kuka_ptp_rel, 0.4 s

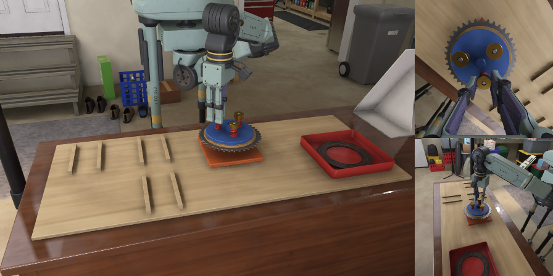R joints -46 120 75 83 61 106 -92, 727 -25 122, 0 0 -100, 73 -69 0, 26. Torso joints 604. Base. Camera 1520 -257 520, -84 21 -50, 24 97 1

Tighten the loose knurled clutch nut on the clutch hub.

GRIP(15.8)
